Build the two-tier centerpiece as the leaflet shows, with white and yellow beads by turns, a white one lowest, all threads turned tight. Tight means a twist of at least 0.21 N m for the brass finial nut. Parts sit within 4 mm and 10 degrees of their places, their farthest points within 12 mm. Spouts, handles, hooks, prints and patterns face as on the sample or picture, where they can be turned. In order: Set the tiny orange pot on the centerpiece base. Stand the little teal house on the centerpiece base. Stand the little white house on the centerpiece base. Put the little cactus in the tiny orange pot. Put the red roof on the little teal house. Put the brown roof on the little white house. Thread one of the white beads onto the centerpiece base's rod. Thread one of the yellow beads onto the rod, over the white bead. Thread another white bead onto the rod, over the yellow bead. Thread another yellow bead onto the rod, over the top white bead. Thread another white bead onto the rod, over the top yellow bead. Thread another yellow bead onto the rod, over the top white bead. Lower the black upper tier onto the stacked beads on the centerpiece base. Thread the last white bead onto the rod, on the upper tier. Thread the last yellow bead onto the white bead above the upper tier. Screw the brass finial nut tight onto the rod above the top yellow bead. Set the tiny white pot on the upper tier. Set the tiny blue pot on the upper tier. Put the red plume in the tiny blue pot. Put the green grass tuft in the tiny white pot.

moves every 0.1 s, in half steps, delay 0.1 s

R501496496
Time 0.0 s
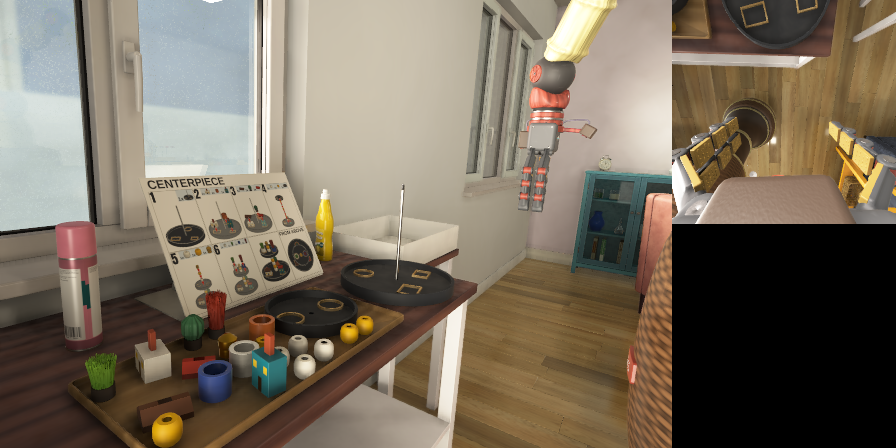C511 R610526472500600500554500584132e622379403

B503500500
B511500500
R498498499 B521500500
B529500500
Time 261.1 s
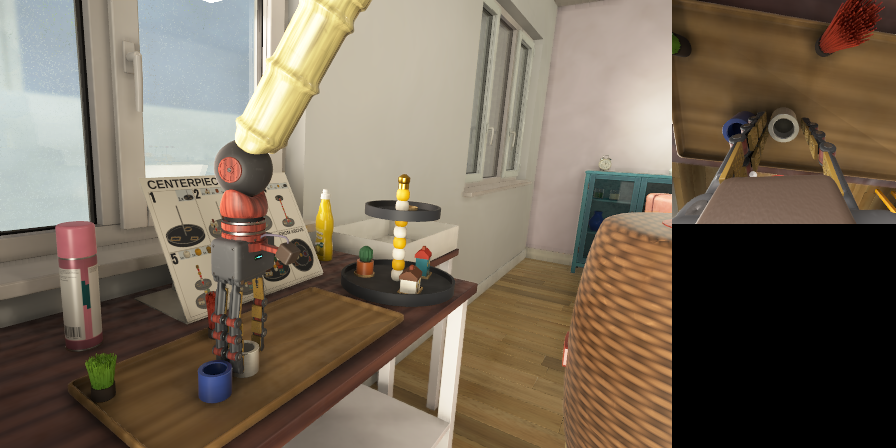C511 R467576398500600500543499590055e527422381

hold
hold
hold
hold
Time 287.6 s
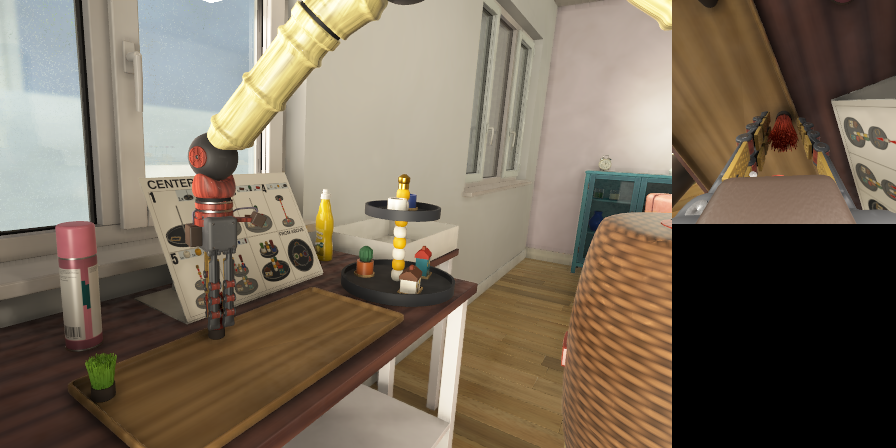C511 R448574426500600500443500582043e523436395

hold
hold
hold
hold
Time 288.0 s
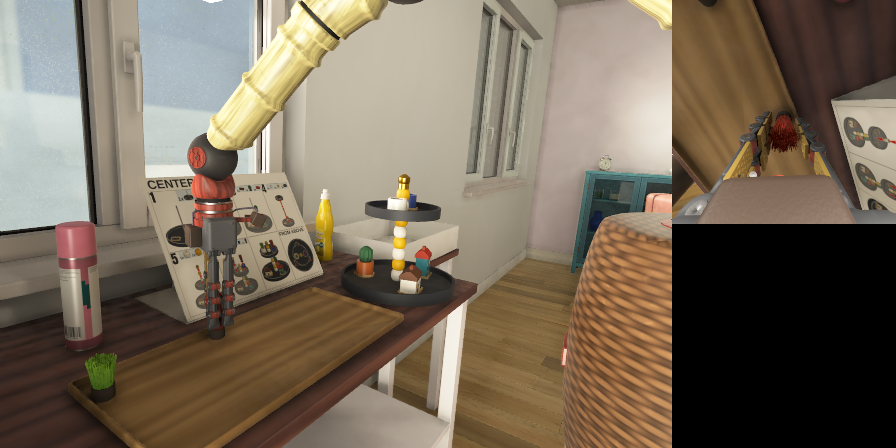C511 R448574426500600501443500582034e523436395

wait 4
R504494499
hold
hold
hold
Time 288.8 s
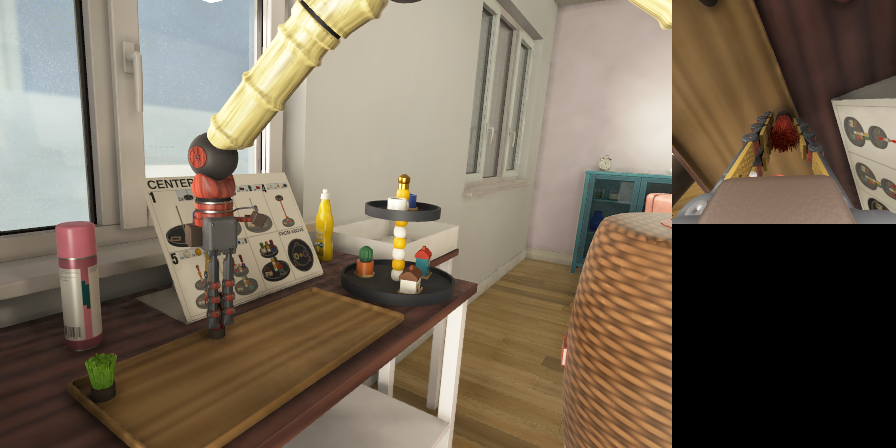C511 R448574426500600501443500582033e523436395

R502478501
R503454503
R508426510
R519412522
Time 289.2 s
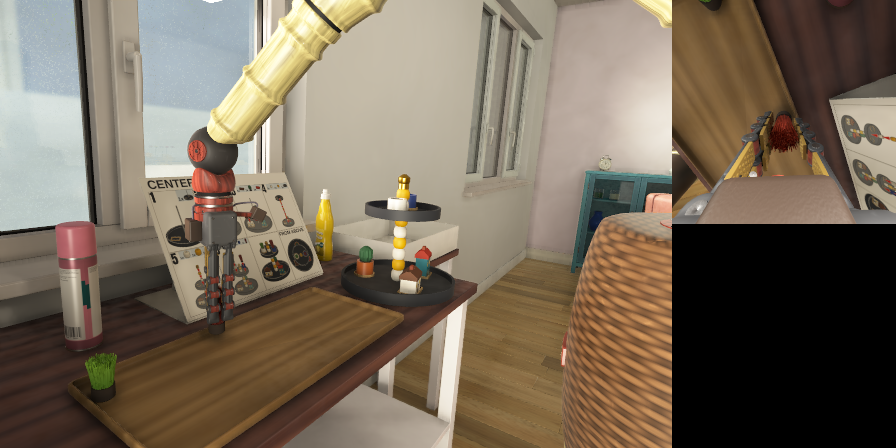C511 R448569426500600501443500582033e524432394

R530408541
R540416558498500499500
R549428573
R554438579
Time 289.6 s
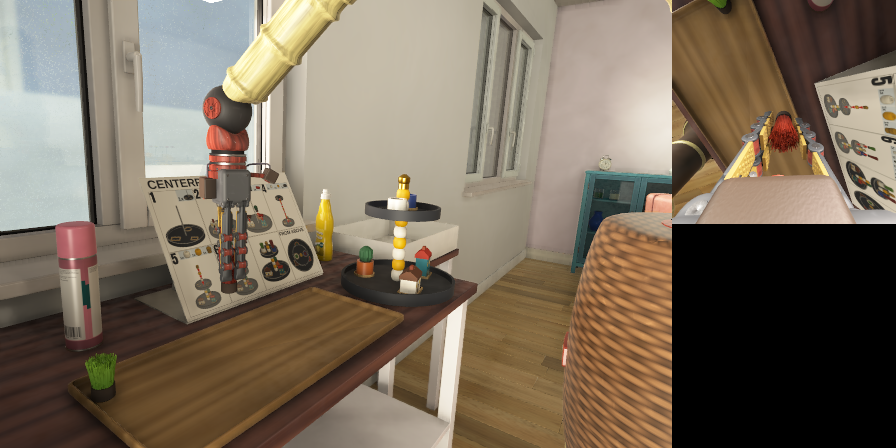C511 R453552433500600500443499582033e531420397

R555444581
R557448581
R558450584
R558450584
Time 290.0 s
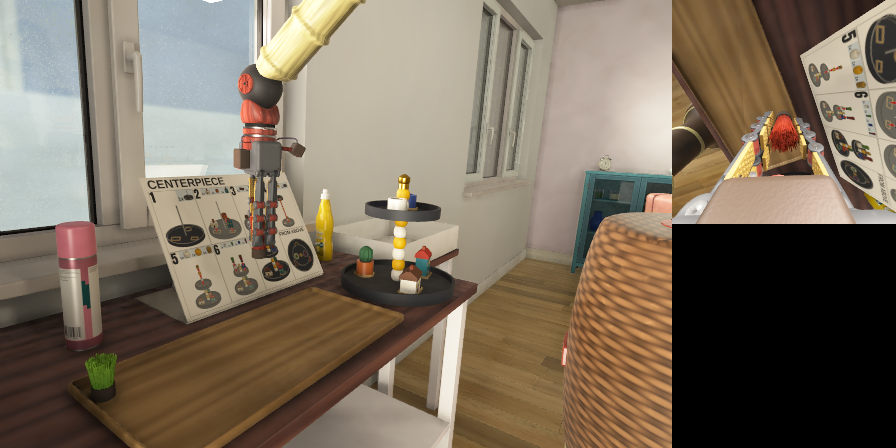C511 R463542448500600500443500582033e540412404

R559450582
R561452581
R566452580
R566452578
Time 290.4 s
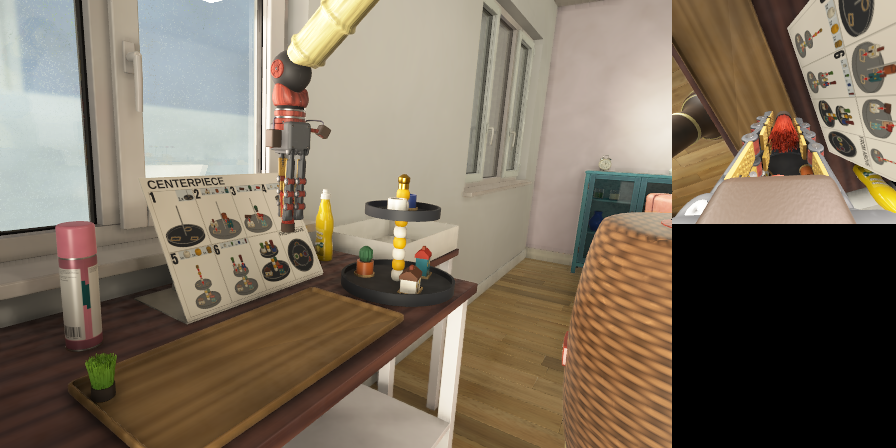C511 R477530468500600500443500582033e548407411

R569450574
R572452571
R573450569
R574450565
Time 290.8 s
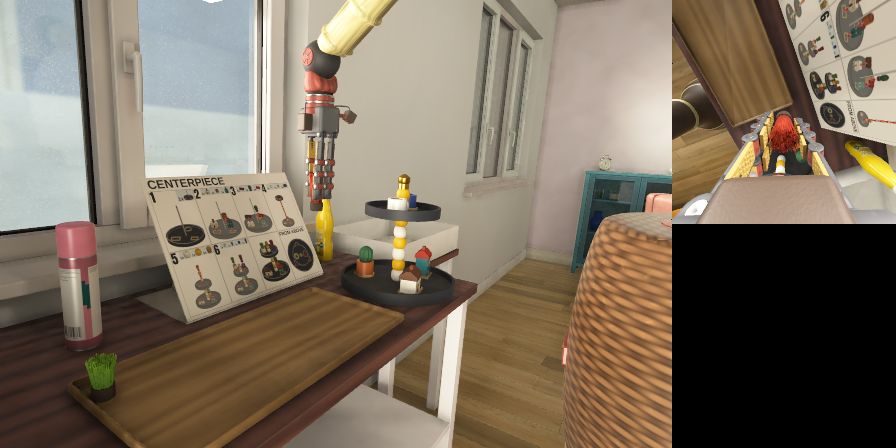C511 R491521484500600500443500582033e557402417

R577452562
R579452560
R581450559
R582450557
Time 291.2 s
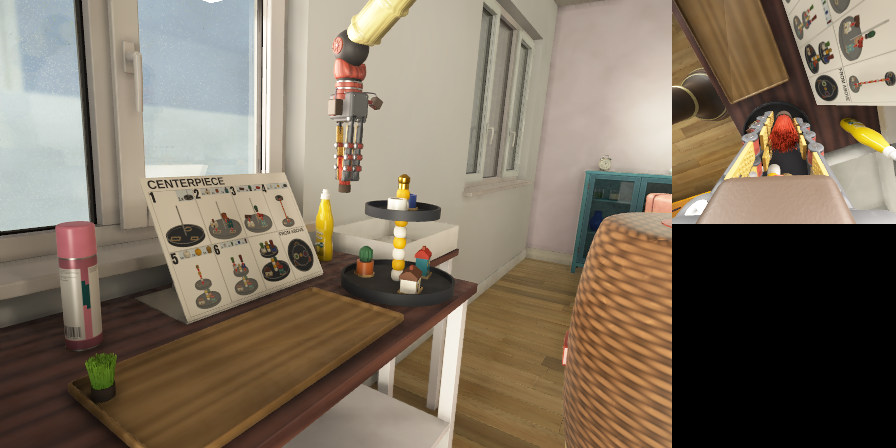C511 R508511498500600500443500582033e567398422

R585452554
R585454554
R585458554
R587466554
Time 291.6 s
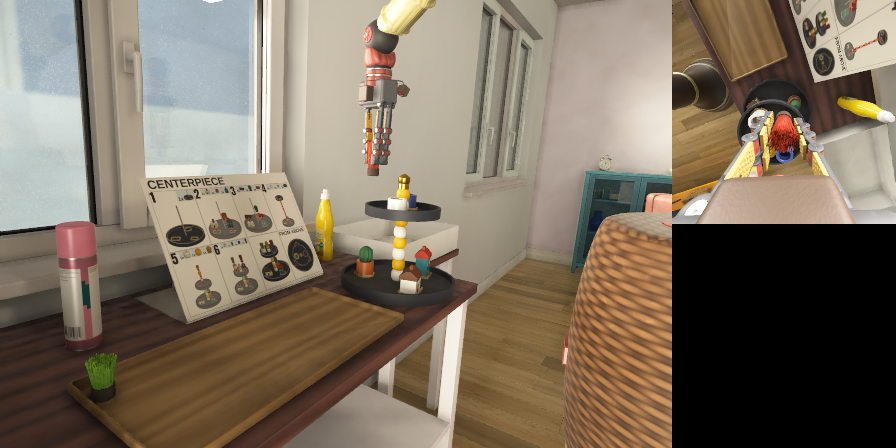C511 R523503509500600500443500582033e576395425

R587484552
R584506549
R566540538
R545564526
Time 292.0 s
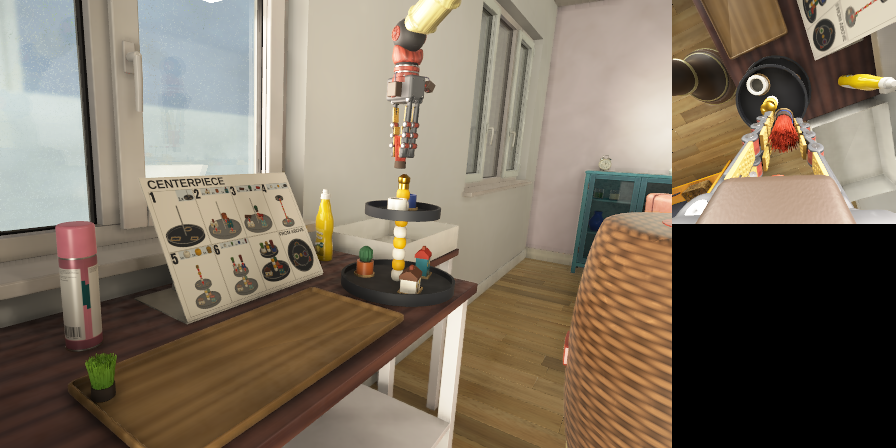C511 R542498521500600500443500582033e585395431

R520566510
R506548500502500501500
R499522496
hold
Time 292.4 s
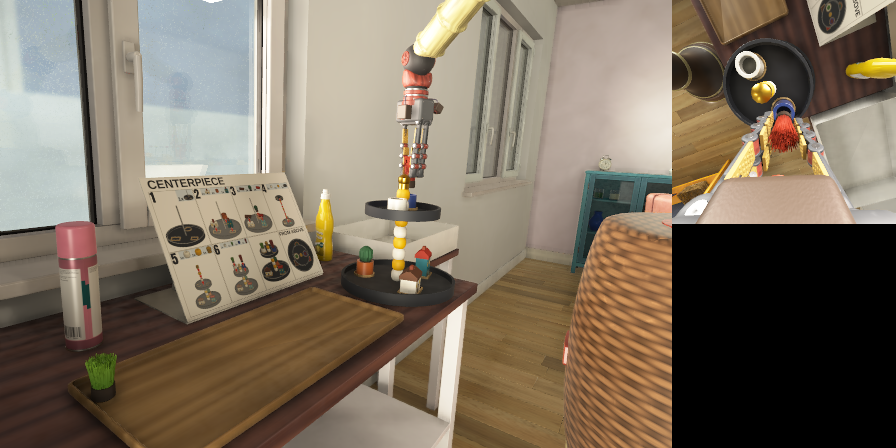C511 R550512526500600499443501582033e586401435

hold
hold
hold
hold
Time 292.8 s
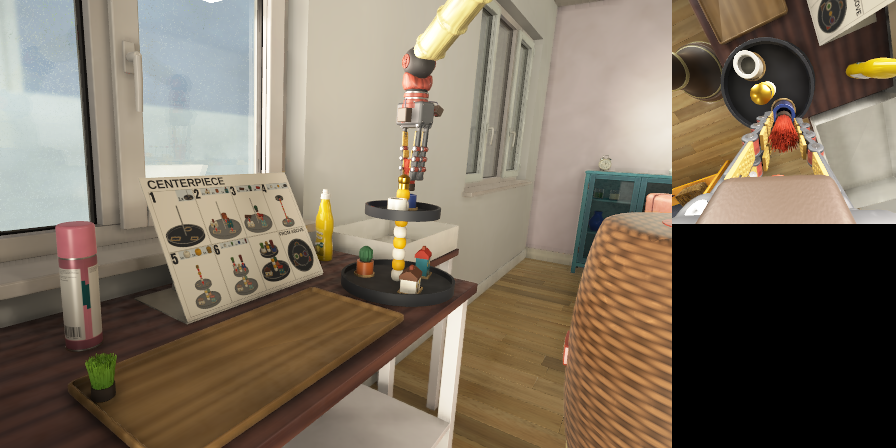C511 R550513526500600500443500582033e586401436

R499496496
R498496493
hold
hold
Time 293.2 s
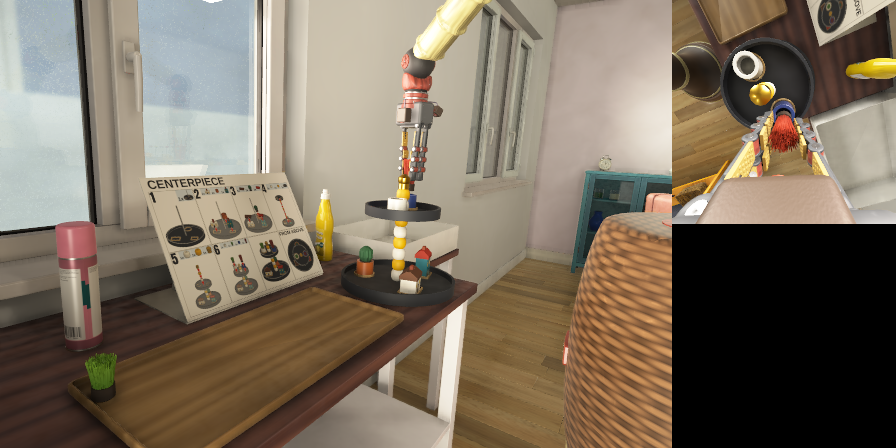C511 R550513526500600500443500582033e586401435

hold
R503506497
R503514497
R501520496
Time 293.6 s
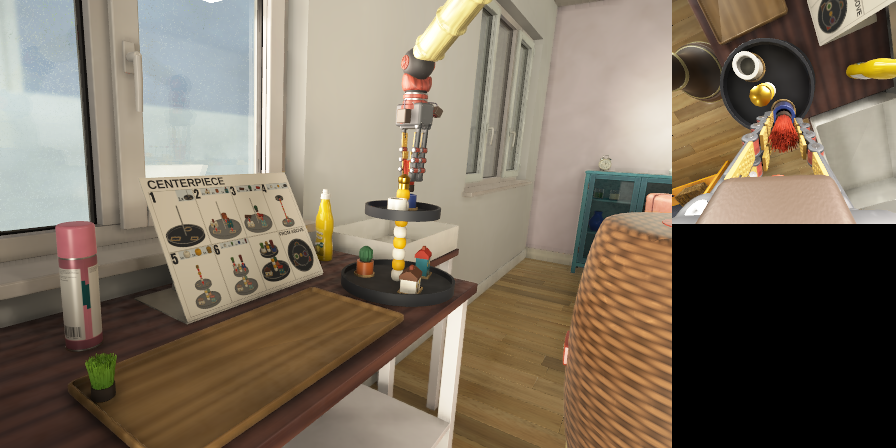C511 R550514525500600500443500582033e586401436

R499518498
R501518496
R501516496
hold
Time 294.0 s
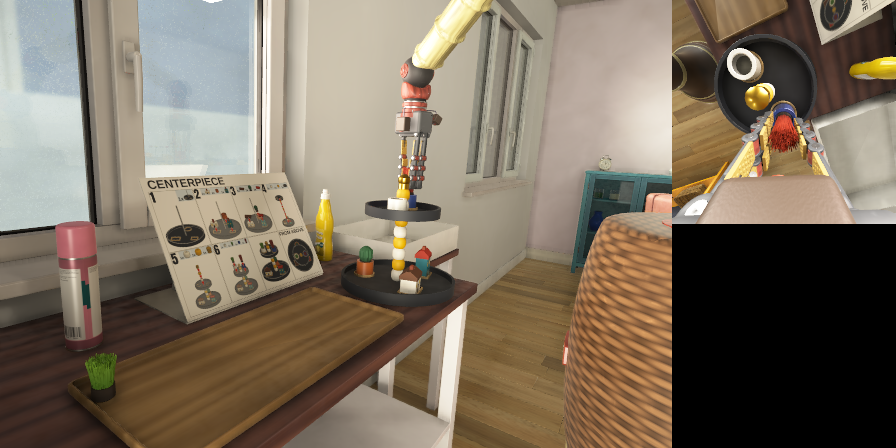C511 R550519525500600500443500582033e585403437

hold
R501496496
hold
R501496498500500500511
hold
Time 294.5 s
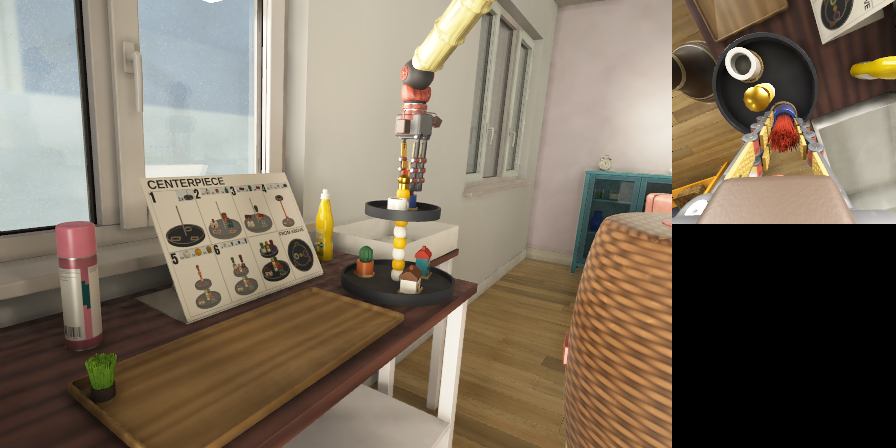C511 R550520525500600500443500582033e585404437

hold
R501496496
hold
hold
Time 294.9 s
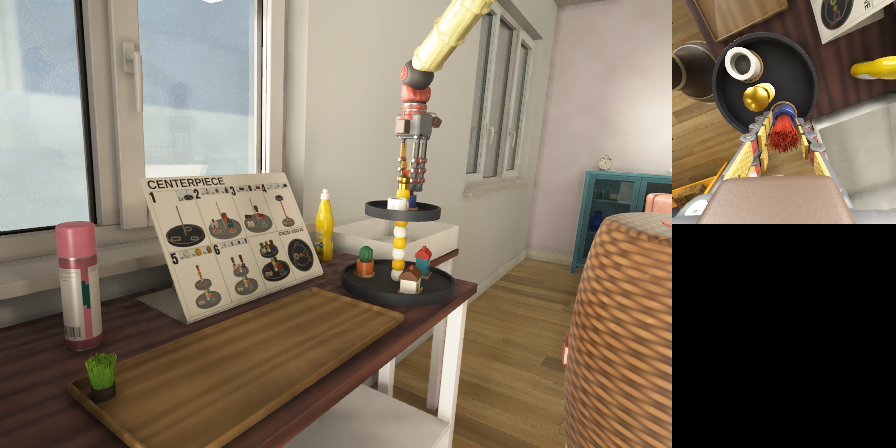C511 R550520525500600500443500582040e585404437

hold
hold
R501474496
R501452496
R501428498
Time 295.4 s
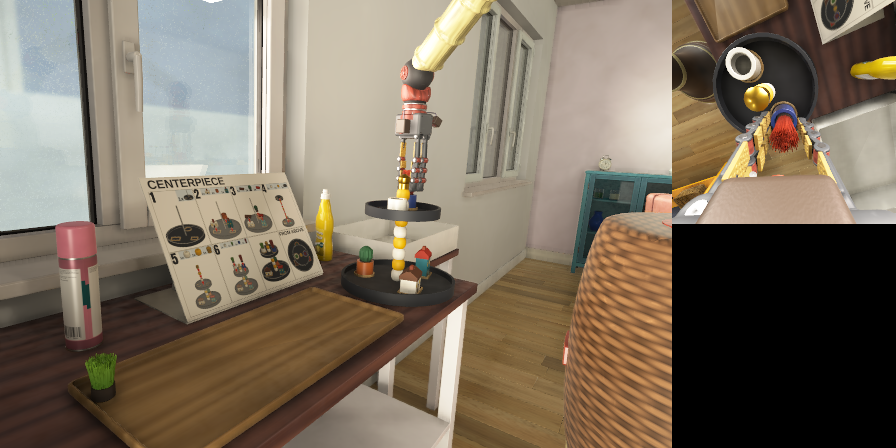C511 R550519525500600500443500582044e585403437

R502420494
R494414490
R485420479
R464442455500502500500
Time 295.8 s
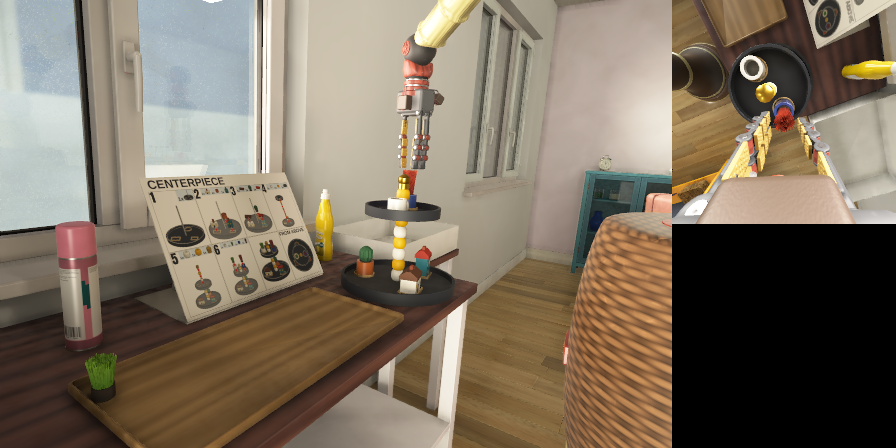C511 R550505525500600500444500583044e587397433

R446466430
R432492413501504498500
R429508411500504500500
R428522412498504499500
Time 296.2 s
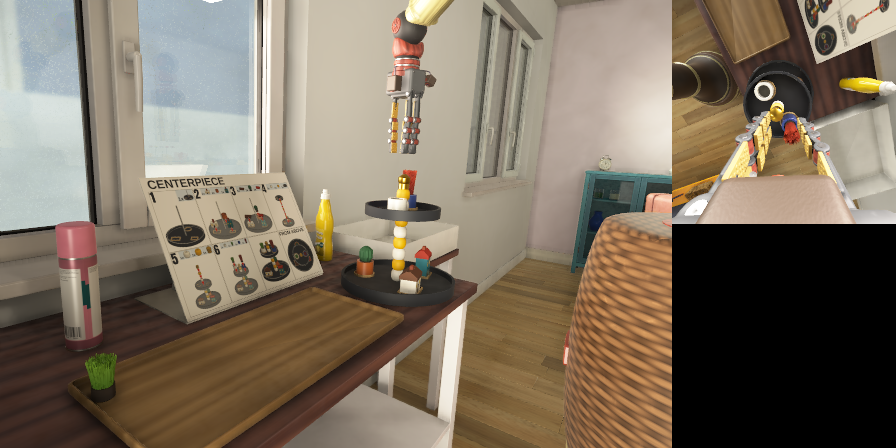C511 R541495515500600500444500583044e583390423

R432528413498504499500
R432528415499504502500
R433530412499504502500
R431528411499504502500
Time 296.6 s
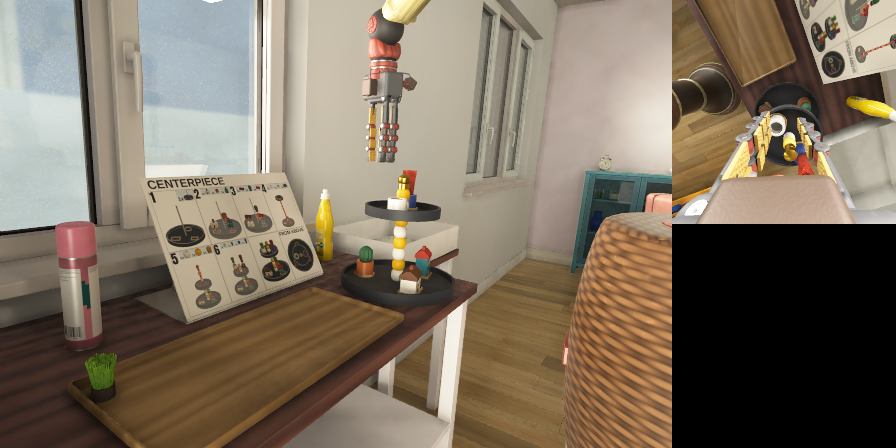C511 R523502495500600501448500585044e577387415

R431528411498504499500
R430528415498504499500
R430530415499504502500
R432530413499504502500
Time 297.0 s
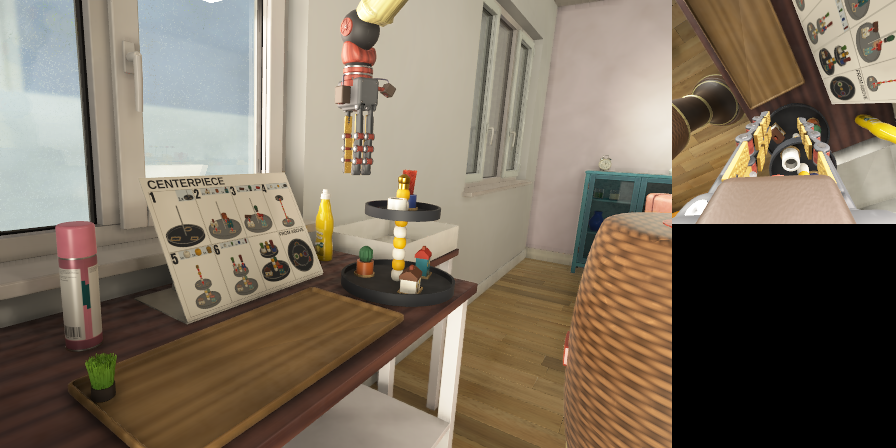C511 R508508477501600500450500587044e570388409

R432528413499504502500
R432528413499504502500
R432530415499504502500
R432530415498504499500
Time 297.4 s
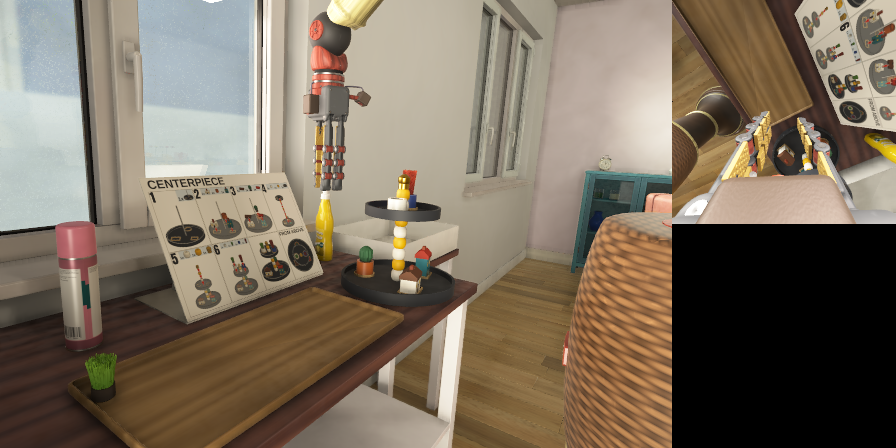C511 R494514461500600501453500588044e562389402

R432530415498504499500
R432530415499504502500
R433528416499504502500
R435528416499504502500
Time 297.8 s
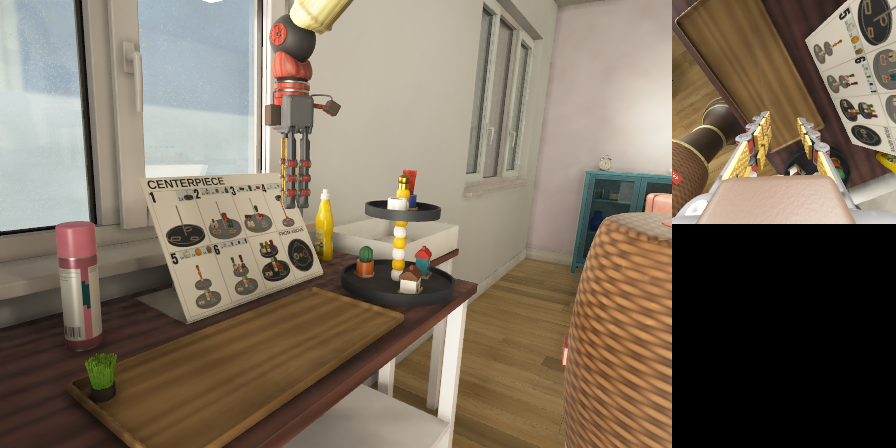C511 R477522441501600501456500590044e552394396

R433528418499504502500
R433530418499504502500
R433530418498504501500
R433528418498504501500
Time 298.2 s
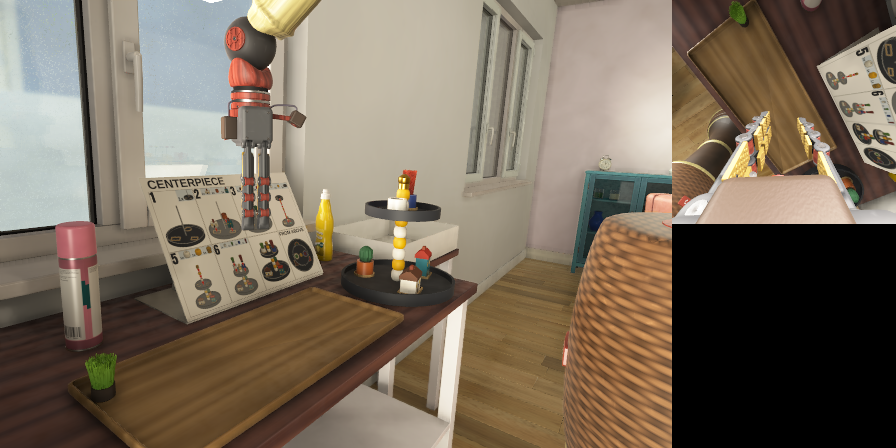C511 R462529424501600501459500591044e542400389

R433528418499504502500
R433528418499504502500
R433530416499504502500
R433532418499504502500
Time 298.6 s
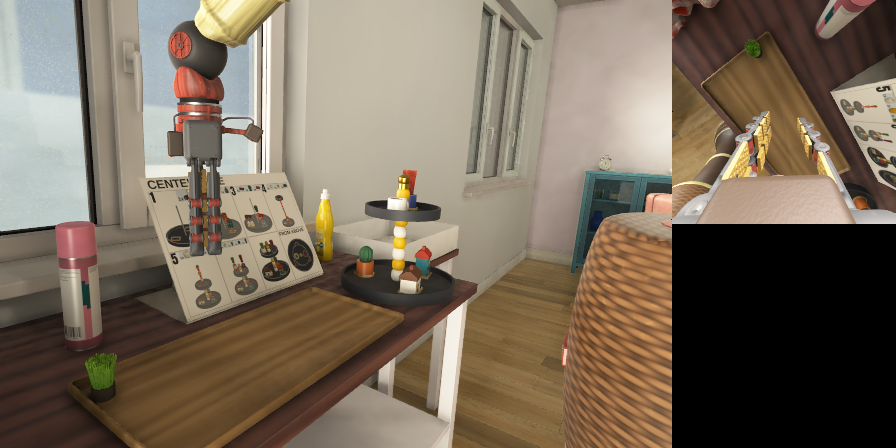C511 R449535408501600501461500592044e531409381

R432534420499504502500
R436542423499504502500
R441552426499504504500
R451568437499504502500
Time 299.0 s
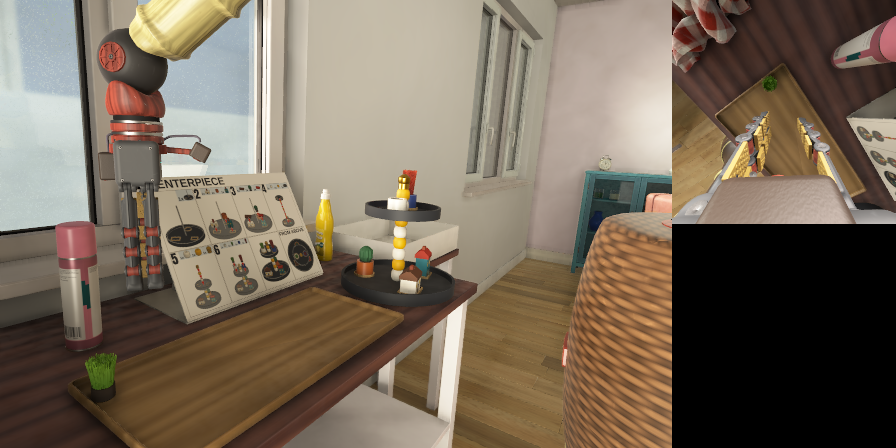C511 R432545389501600501464500593044e521421373

R461576452
R480572474
R495552495
R503524503
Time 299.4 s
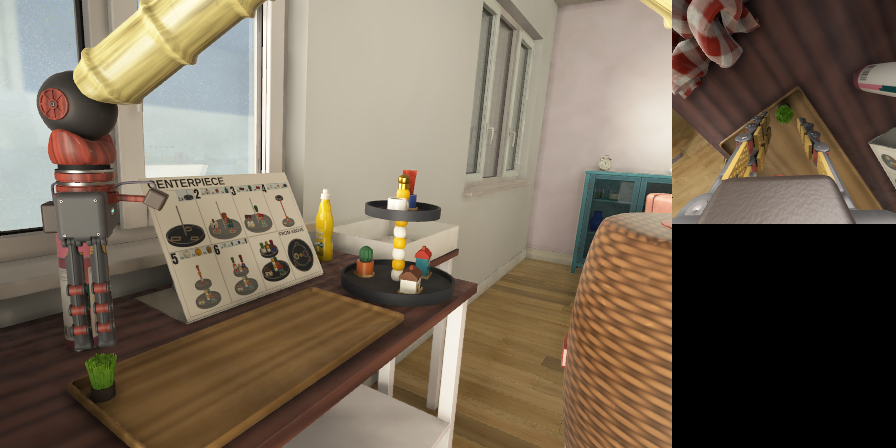C511 R423561378502600501466500594044e513438367

hold
hold
R502496501
R502500501
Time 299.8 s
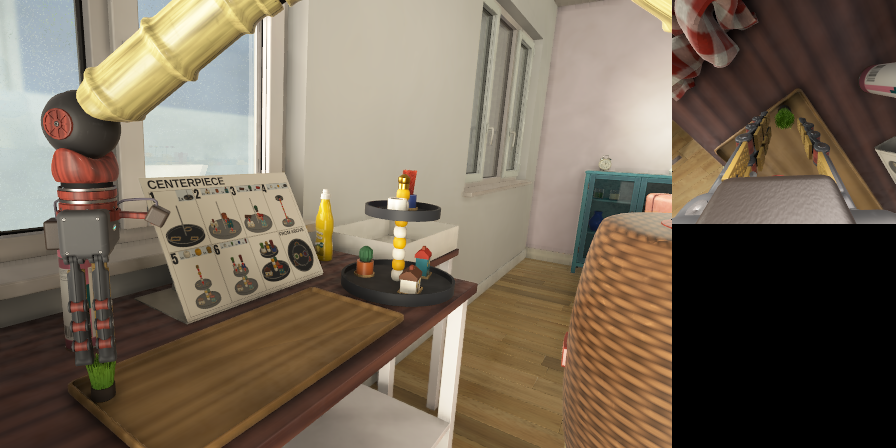C511 R423564378501600501466500594044e513440368

R501508502
R501518502499502502500
R501526502
R502530501
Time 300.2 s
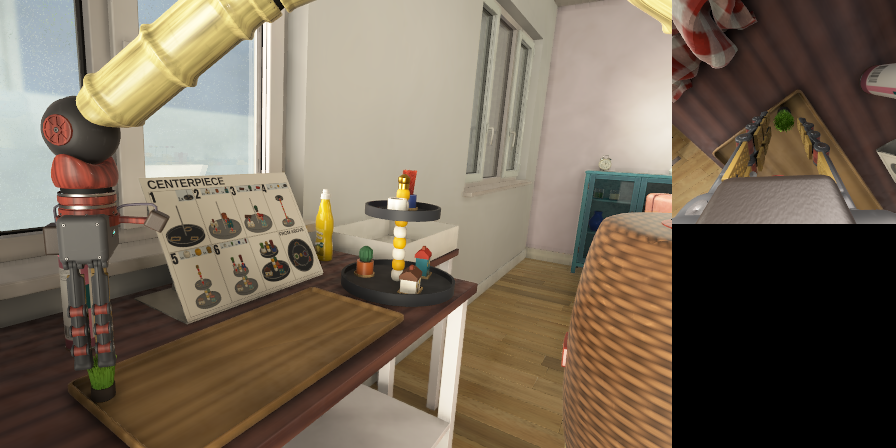C511 R422566378500600501466500594044e512442368

R502528501
R504524501
R504512501
hold
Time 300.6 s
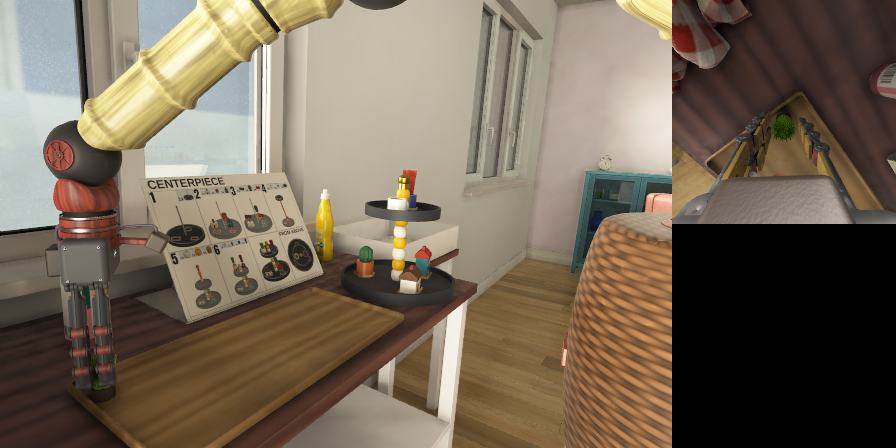C511 R422573378500600500467500594044e511447368

hold
R504496499500500500488
hold
hold
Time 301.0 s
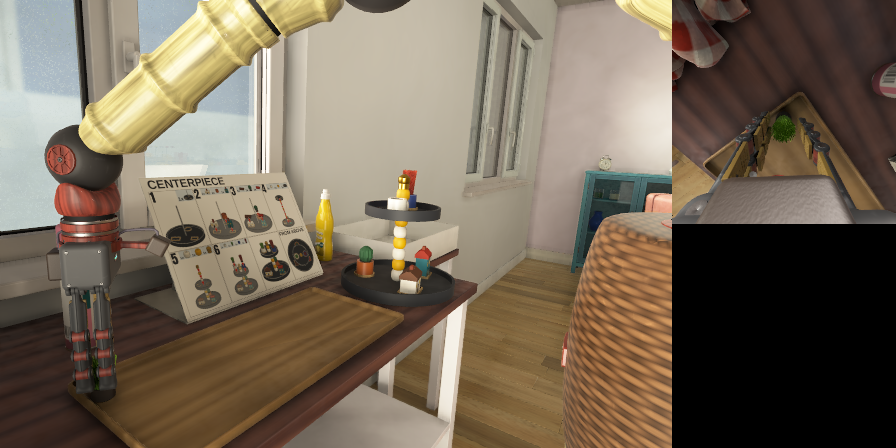C511 R422574378500600500467500594044e511447368

hold
R504494501
hold
hold
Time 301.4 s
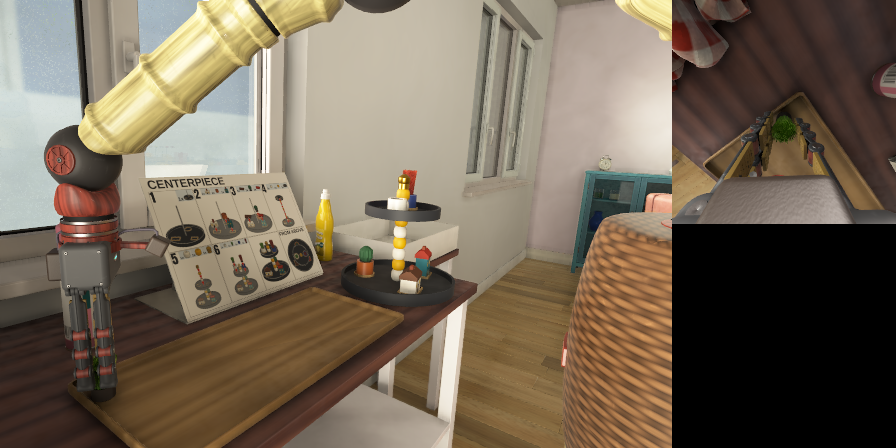C511 R422574378500600500467500594034e511447368

hold
hold
hold
R504496501
R505494503
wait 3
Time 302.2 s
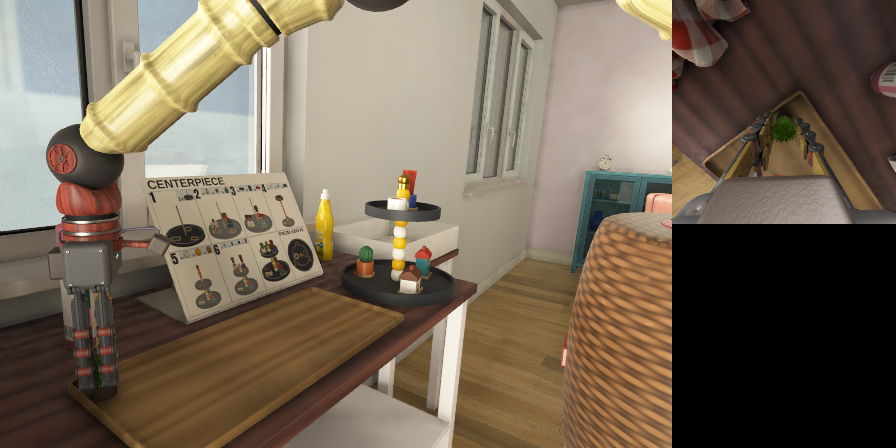C511 R422574379500600500467500594034e511447368

R504476501
R506452502
R512422509
R525410521
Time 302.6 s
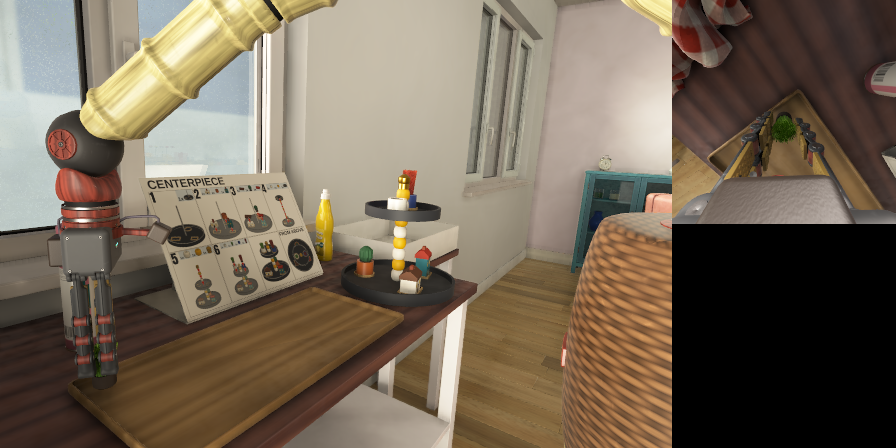C511 R423568379500600500467500594034e512443368

R542410542
R557422559
R566434570
R571444575
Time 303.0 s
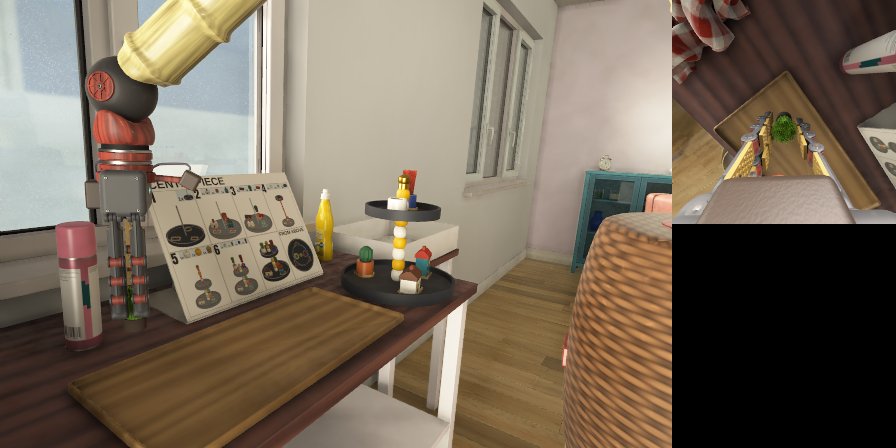C511 R432551388499600500467499594034e519426372

R575454576
R575458576
R576460578
R576460580
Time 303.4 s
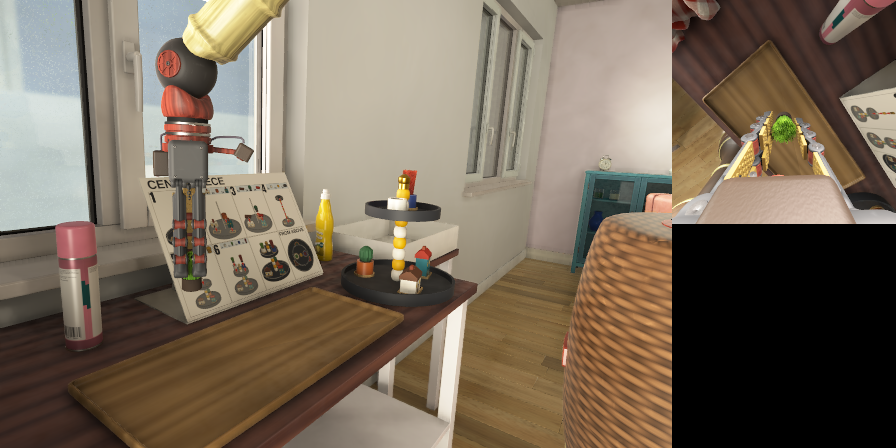C511 R447542404499600500467500594034e529412380

R576460580
R576460578
R576460578
R576460578
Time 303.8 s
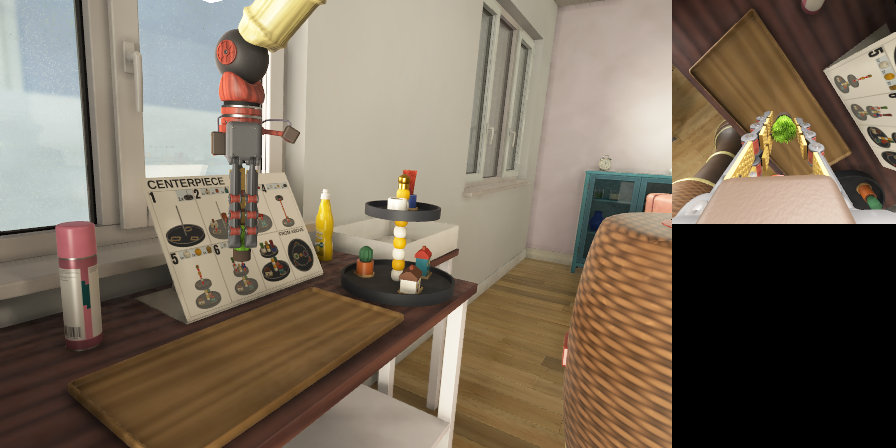C511 R461535418499600500467500594034e540402387

R576460578
R576460578
R576460578
R576460578
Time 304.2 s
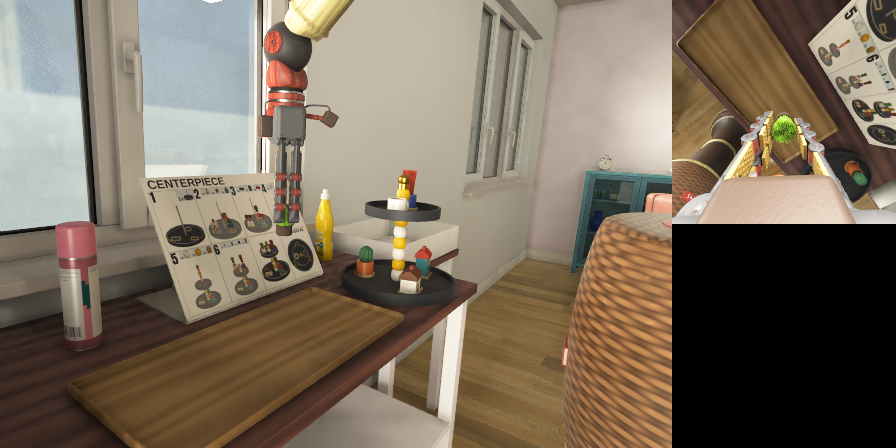C511 R477527435499600500467500594034e551394393

R574460578
R574462578
R576462580
R576460580
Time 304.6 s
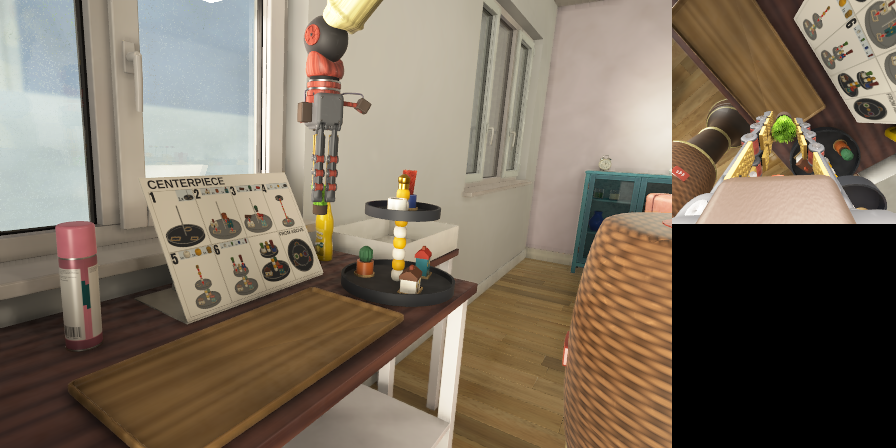C511 R494518453500600500467500594034e561389399

R574460578500500500500
R575460576
R574460578
R574460578
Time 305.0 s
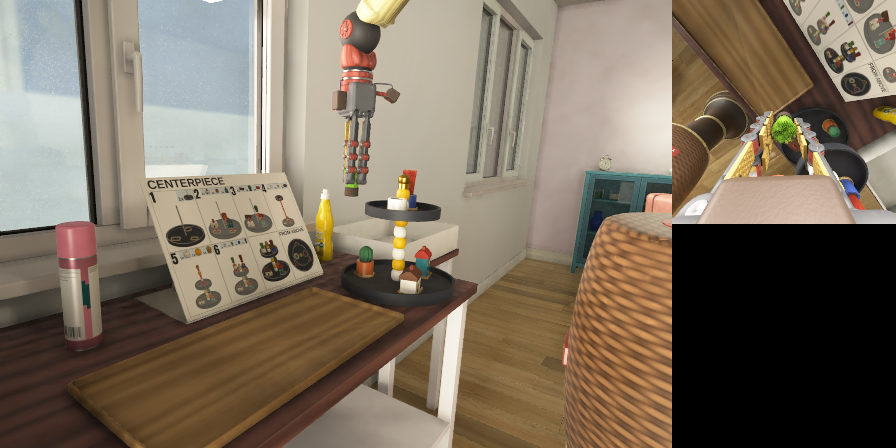C511 R510510470499600499467500594034e571385404

R575464576
R574466578
R574474578
R575486576
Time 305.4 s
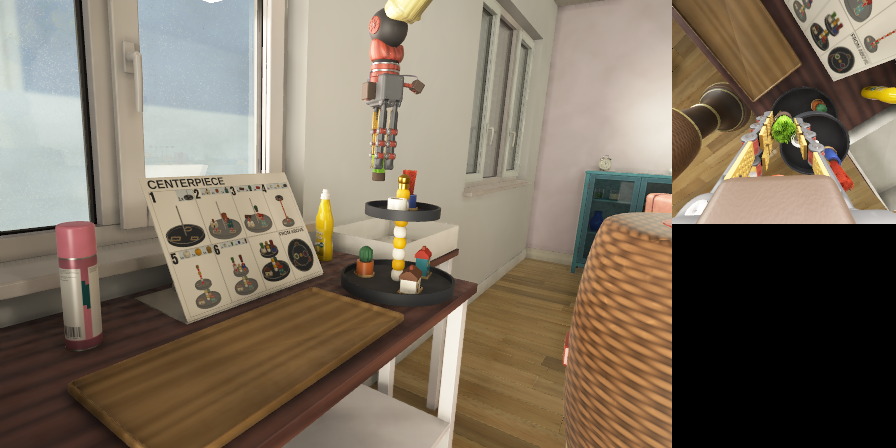C511 R526503487499600499467500594034e579384410

R563512565
R547536548
R524548525
R509544506
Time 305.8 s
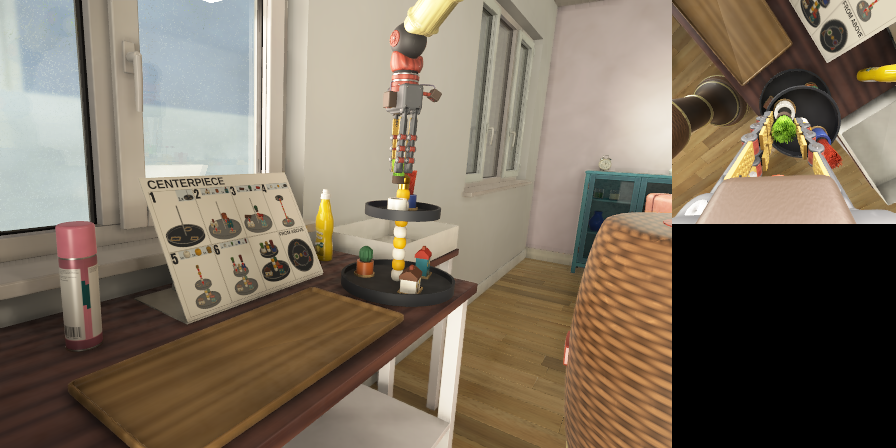C511 R539508500499600499467501594034e583387418

R502526494
hold
hold
hold
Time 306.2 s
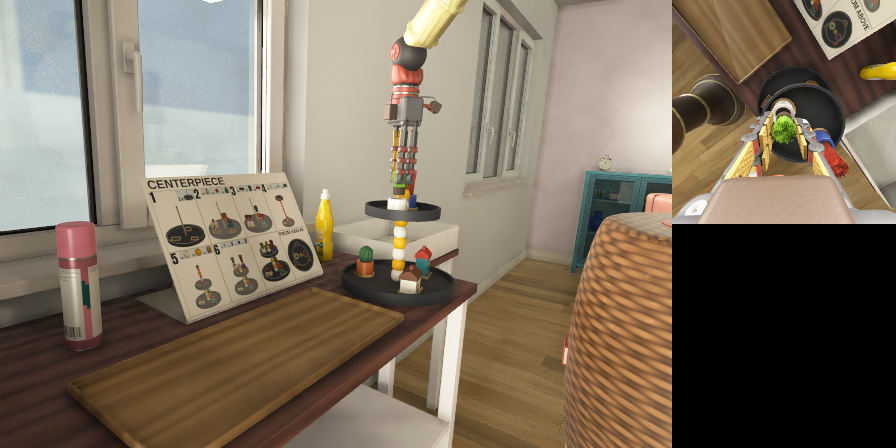C511 R539513500500600500467500594034e583390420

hold
hold
R497498497
R497498495
